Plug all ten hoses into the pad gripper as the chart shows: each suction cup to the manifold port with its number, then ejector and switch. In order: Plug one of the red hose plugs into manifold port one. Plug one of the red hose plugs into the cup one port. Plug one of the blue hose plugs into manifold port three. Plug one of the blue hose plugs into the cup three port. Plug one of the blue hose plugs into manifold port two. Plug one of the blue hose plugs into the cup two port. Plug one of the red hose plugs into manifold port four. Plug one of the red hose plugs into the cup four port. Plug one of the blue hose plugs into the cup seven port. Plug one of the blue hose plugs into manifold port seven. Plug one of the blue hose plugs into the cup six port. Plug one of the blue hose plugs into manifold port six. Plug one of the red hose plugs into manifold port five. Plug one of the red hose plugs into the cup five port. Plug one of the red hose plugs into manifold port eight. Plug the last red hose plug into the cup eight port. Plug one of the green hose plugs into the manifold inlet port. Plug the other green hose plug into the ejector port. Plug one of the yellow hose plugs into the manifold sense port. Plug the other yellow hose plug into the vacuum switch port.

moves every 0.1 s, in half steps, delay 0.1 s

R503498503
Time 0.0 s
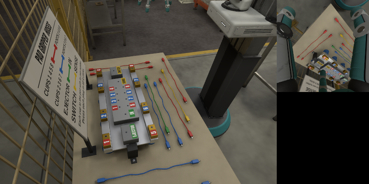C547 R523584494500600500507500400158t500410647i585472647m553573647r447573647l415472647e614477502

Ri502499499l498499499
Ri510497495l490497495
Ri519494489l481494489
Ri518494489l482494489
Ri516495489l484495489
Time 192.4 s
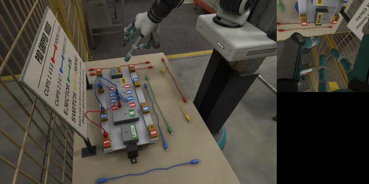C547 R495594414453583530430444543037t500473647i613463629m516521647r485521646l389464631e589477440

hold
hold
hold
hold
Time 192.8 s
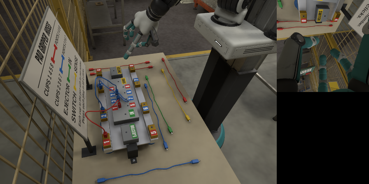C547 R494594416452583530430444543037t500473647i613463629m516521647r485521646l389464631e588477443

hold
R502502510501496498500
R503506515504492495500
R503512528507486488500
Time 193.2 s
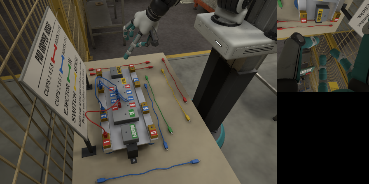C547 R494594416453583530429444542037t500473647i613463629m516521647r485521646l389464631e588477443

R503516538511480483500
R503522547512476482500
R504524549515474481500
R505526551516472480500
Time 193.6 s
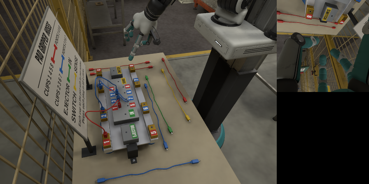C547 R495598423458585530418450528037t500473647i613463629m516521647r485521646l389464631e587477445

R505526551515472479500
R505524551515472479500
R504524549515472479500
R504526549515472479500
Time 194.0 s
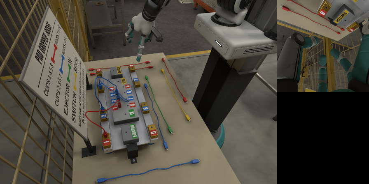C547 R496604434465588532408462505037t500473647i613463629m516521647r485521646l389464631e584478446

R504526552516472480500
R504526552516472480500
R505524551516472480500
R505526551515472479500
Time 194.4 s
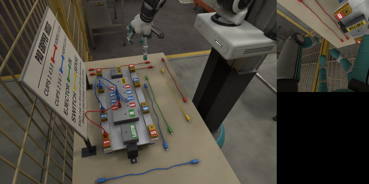C547 R497610444472589535404477481037t500473647i613463629m516521647r485521646l389464631e579479447

R505526551515472479500
R508526548516472480500
R510526544516472480500
R518530538516472480500
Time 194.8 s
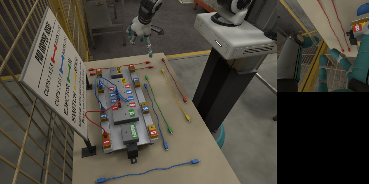C547 R498616454478589540409496459037t500473647i613463629m516521647r485521646l389464631e574481448

R525534533516474480500
R530536530515474479500
R533536526515472479500
R535536526515472479500
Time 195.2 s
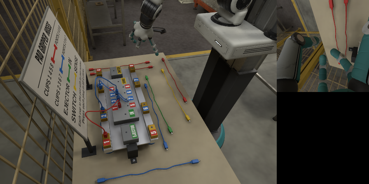C547 R503623462484587546420515443037t500473647i613463629m516521647r485521646l389464631e568484447

R534536525516472480500
R534538525516472480500
R534538525515472479500
R535536526515472479500
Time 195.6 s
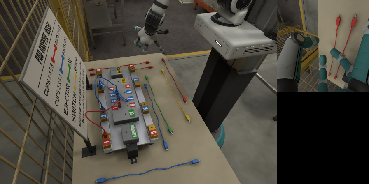C547 R510631467487584553437534430037t500473647i613463629m516521647r485521646l389464631e562487446

R535536526515472479500
R535536526515472481500
R534538525515472481500
R537536525515472479500
